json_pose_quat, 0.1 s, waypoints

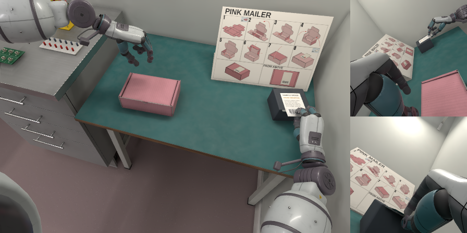R 657 -709 81, 87 -2 -50, 50 -2 87, 0, tips 22 47 154, 25 70 155, 9 54 93. L 725 -108 171, 8 -24 -97, -28 92 -25, 17, tips 22 -31 154, 23 -84 155, 9 -54 93. Base. Camera 103 -372 740, 56 12 -82, 21 -98 0
{"right": {"position": [0.657, -0.709, 0.081], "rotation": [0.356, 0.621, 0.603, 0.351], "gripper": 0.000, "thumb": [0.022, 0.047, 0.154], "index": [0.025, 0.070, 0.155], "middle": [0.009, 0.054, 0.093]}, "left": {"position": [0.725, -0.108, 0.171], "rotation": [0.020, -0.148, 0.981, -0.127], "gripper": 0.017, "thumb": [0.022, -0.031, 0.154], "index": [0.023, -0.084, 0.155], "middle": [0.009, -0.054, 0.093]}, "base": [0.000, 0.000, 0.000]}

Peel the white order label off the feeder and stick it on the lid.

{"right": {"position": [0.657, -0.709, 0.082], "rotation": [0.352, 0.621, 0.606, 0.352], "thumb": [0.022, 0.054, 0.151], "index": [0.025, 0.062, 0.153], "middle": [0.009, 0.054, 0.090]}, "left": {"position": [0.725, -0.106, 0.172], "rotation": [0.019, -0.154, 0.979, -0.130], "thumb": [0.021, -0.031, 0.154], "index": [0.022, -0.084, 0.154], "middle": [0.009, -0.055, 0.093]}, "base": [0.000, 0.000, 0.001]}
